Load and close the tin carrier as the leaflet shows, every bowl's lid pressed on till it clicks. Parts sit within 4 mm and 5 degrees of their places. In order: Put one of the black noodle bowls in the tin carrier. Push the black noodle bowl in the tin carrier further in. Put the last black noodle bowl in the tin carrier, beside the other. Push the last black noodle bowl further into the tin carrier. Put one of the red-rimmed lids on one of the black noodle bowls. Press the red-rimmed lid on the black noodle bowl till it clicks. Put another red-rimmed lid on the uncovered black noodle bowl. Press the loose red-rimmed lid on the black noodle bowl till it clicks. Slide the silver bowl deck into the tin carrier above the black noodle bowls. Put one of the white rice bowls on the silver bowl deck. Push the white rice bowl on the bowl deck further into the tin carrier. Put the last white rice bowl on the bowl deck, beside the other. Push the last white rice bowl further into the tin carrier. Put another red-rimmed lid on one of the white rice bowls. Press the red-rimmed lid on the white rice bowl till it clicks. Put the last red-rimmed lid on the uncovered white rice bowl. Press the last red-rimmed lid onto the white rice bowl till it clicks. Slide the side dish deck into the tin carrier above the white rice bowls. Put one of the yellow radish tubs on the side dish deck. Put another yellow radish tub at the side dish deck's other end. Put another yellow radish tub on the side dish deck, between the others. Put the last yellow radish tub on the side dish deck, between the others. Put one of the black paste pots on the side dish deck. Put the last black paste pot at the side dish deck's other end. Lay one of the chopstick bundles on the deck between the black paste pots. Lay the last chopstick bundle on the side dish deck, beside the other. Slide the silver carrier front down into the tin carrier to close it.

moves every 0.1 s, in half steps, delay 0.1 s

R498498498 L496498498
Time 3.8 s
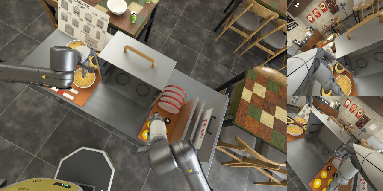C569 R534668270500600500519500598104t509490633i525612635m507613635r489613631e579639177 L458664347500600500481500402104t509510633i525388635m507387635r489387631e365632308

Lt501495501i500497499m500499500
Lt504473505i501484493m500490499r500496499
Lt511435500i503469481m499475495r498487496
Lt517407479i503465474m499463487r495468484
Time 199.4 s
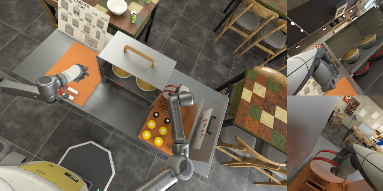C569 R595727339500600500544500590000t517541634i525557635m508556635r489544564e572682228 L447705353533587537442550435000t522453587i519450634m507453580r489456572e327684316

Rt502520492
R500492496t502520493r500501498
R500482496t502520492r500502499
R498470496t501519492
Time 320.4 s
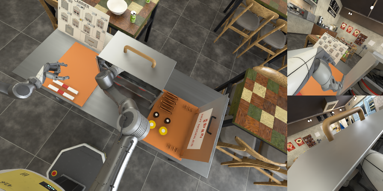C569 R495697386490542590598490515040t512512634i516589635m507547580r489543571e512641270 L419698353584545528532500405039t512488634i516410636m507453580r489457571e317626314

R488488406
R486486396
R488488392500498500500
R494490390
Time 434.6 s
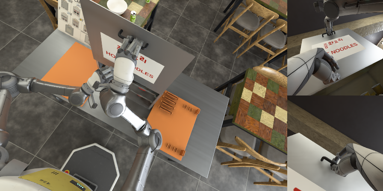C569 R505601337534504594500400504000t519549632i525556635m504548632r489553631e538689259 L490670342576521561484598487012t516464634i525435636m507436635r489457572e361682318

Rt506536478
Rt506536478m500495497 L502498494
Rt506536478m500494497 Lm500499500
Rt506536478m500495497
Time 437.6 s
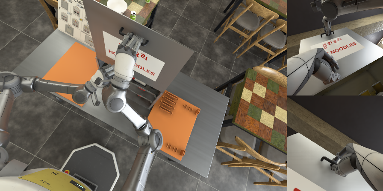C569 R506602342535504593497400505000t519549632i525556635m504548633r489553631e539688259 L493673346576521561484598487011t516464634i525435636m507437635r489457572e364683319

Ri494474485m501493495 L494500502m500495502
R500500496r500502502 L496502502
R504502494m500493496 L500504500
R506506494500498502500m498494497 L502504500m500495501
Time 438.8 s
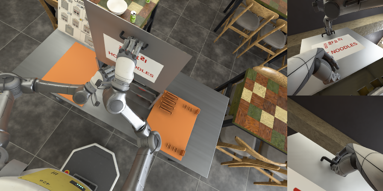C569 R507607341536504593499400504000t519549632i525556634m506548633r489553631e538692257 L492677347576521561484598487012t516464634i525435636m507435635r489457572e363685318

Ri494474485m500493495
Lm501496502
Rm500493496
Rm499494497 L502498500
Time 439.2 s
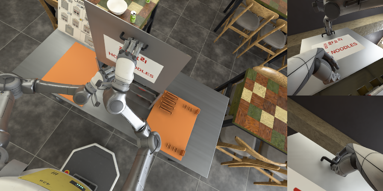C569 R507608341536504593499400504000t519549632i525556634m507548633r489553631e538693256 L492678347576521561484598487012t516464634i525435636m507435635r489457572e364685318

Rm498495497
R500498496t508538476i495478489m498493496r499502501 L502498498t500501500i500499500m500495502
R500506496i495477488 L498500492t499505500i500495500m500491502
R502516496m500492495 L490504484t499508500i500492500m500486502
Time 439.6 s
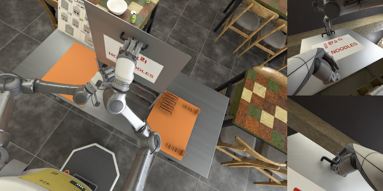C569 R507608341536504593499400504000t519550632i525556635m506548633r489553632e538693256 L492678347576521561484598487012t516464634i525435636m507435635r489457572e363685318

R502528494e506522484 L480508474t498510500i500490500m500484501e482500494
R502534492m501492495r500502502e506526480 L465510467t499509500i500491500m499487499e472498491
R502542494e504532476 L447508467m500498498e454492485
R500548494e501534472 L430510473m500504499e438484477
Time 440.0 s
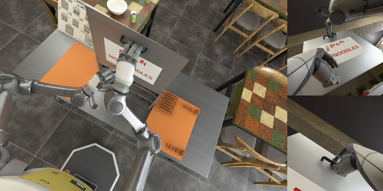C569 R507614341535504594499400505000t519550632i525557635m505548633r488553631e539697254 L488680343576521561484598487037t515474635i525424636m507417637r489457572e359685316

R500562496e501540466 L416510480e426474473
R500572498e501544460 L408510484m500503500e419466469
R502582498500498502500e499548456 L404510484e417458465
R502586498e501546454 L404510484e421452463
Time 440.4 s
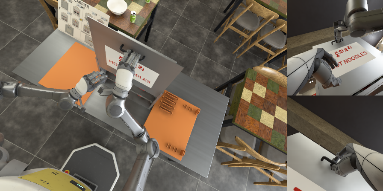C569 R507626341536504593499400504000t519550632i525556635m505548633r488552632e539706247 L471682338576521561484598487039t514477634i525422636m507421636r489457572e344680310

R502590496e501542452 L406510484e427448461
R502590496e503536454 L412508486e435446463
R502590498e503532456 L426506489
R502590498e505528462 L446506491
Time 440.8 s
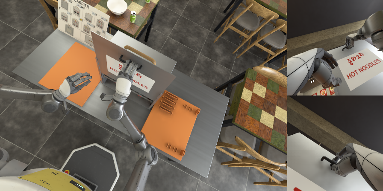C569 R507645341535504593499400504000t519550632i525557635m505548633r488552632e539715237 L452684336576521561484598487039t514477634i525422636m507421636r489457572e328669302

R502590498e505524464 L472502495
R502590498i495476487e505520466 L492500496
R502590498e505516470
R502588498e506514474
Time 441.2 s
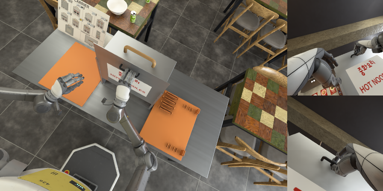C569 R507665341535504593499400504000t519550632i525557635m505548633r488552632e540720229 L444685335577521561484598487039t514477634i525422636m507421636r489457572e324665299

R500580498e504510480
R500568496
R502552498
R502536498
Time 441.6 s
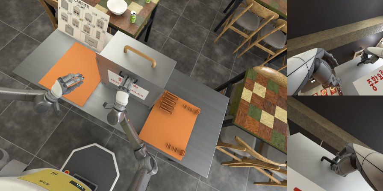C569 R507682341535503593499400504000t519550632i524557635m505548633r488552632e540723224 L444685335577521561484598487039t514477634i525422636m507421636r489457572e324665299

R500524498
R500518498
R500514498t508538475
R502510496t507538475
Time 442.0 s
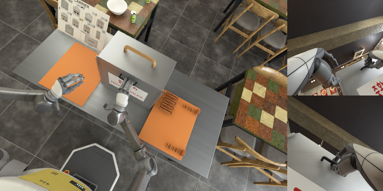C569 R507689341535504593499400504000t519550632i524557635m505548633r488552632e540724222 L444685335577521561484598487039t514477634i525422636m507421636r489457572e324665299

Rt507538476
Rt507538476i495475487
Rt507538476
Rt507538476
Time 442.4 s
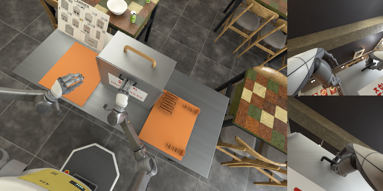C569 R507690341535504594499400504000t519550632i525557635m505548633r488553632e540724222 L444685335577521561484598487039t514477634i525422636m507421636r489457572e324665299

Rt507538476
Rt507538476
R502496496t507538476
Rt507538476
Rt507538476
Rt507538476
Rt507538476
Rt507538476
Rt508537475i495476487m501491494
hold
R500498496500500500500t506526484i497484492m501493496r500501501
Rt501506496i500497499m500498499
Rt500497499i500504501m500501500r500501500
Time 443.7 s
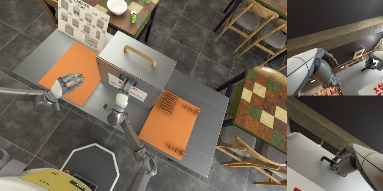C569 R507690341536504593499400504000t518549632i527556634m504548633r488552631e540724222 L444685335577521561484598487039t514477634i525422636m507421636r489457572e324665299

Rt500497499
Rt500497500i500505502m500501500r500502500
Ri501504501m500501500r500502500
Rt499496501i501506501m500503500r500504500
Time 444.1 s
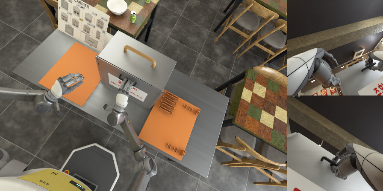C569 R507690341535504594499400505000t518546631i526559635m504550634r488554632e540724222 L444685335577521561484598487039t514477634i525422636m507421636r489457572e324665299

Rt498491501i500510500m500512501r501507500
Rt498487501i500514500m500518501r500515500
Rt498486501i500516499m500519501r500519501
R502498498t498487501i499512500m501514500r500510500
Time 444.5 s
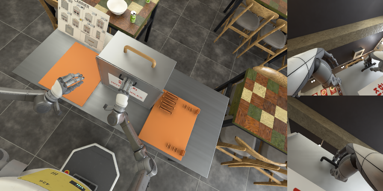C569 R507690341535504594499400505016t516535632i526571635m504564634r489566632e540724222 L444685335577521561484598487039t514477634i525422636m507421636r489457572e324665299

Rt498491501i499505501m501515501r500509499
Rt499495501i499500501m502512501r500506499
Rm503510502r500504500
Ri500498500
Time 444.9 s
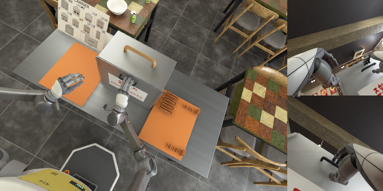C569 R507690341535504593499400504039t514524634i525578636m506579634r489578631e540724222 L444685335577521561484598487039t514477634i525422636m507421636r489457572e324665299

Rm502504502
Rt500501500m501502501
Rm500501501
Rm500500501
R500498498m500499502
R498500490m500499502
R496500480m499498501
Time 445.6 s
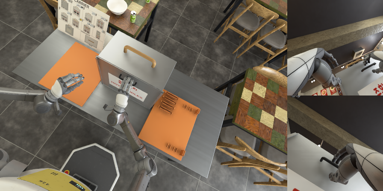C569 R507690340535504593499400504038t514525634i525577636m508580636r489578632e540724222 L444685335577521561484598487039t514477634i525422636m507421636r489457572e324665299

R491498466
R485498452m499497499
R477496438502500500500
R473494428
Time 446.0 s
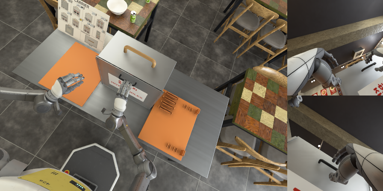C569 R504690333535504594499400505036t514525634i525577636m507577636r489578632e540727217 L444685335577521561484598487039t514477634i525422636m507421636r489457572e324665299

R473496420
R473496420
R477496436
R483496454
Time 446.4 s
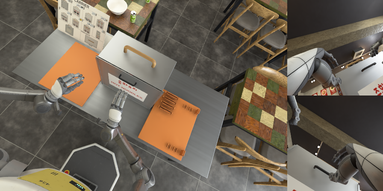C569 R498689317535504594499400504036t514525634i525577636m507577636r489578632e538732207 L444685335577521561484598487039t514477634i525422636m507421636r489457572e324665299

R492498474
R496500486
hold
hold
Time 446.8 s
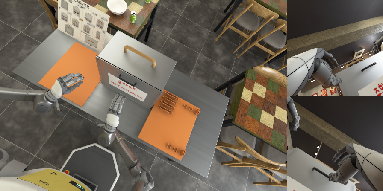C569 R496689313535504593499400504036t514525634i525577636m507577636r489578632e537733203 L444685335577521561484598487039t514477634i525422636m507421636r489457572e324665299

hold
hold
hold
R500498500
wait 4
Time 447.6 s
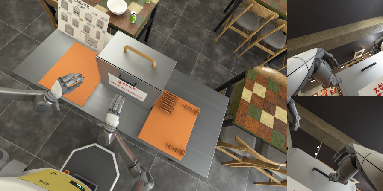C569 R496689313535503594499400504036t514525634i525577636m507577636r489578632e537733203 L444685335577521561484598487039t514477634i525422636m507421636r489457572e324665299

hold
hold
hold
hold
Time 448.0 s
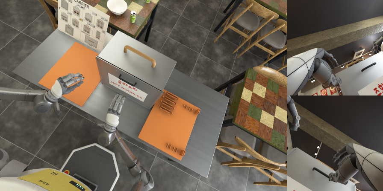C569 R496689313535503594499400504036t514525634i525577636m507577636r489578632e537733203 L444685335577521561484598487039t514477634i525422636m507421636r489457572e324665299

hold
hold
hold
hold
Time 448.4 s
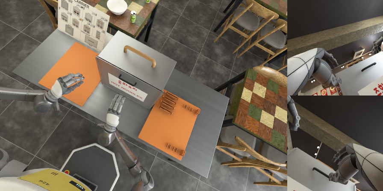C569 R496689313535503594499400504036t514525634i525577636m507577636r489578632e537733203 L444685335577521561484598487039t514477634i525422636m507421636r489457572e324665299

done
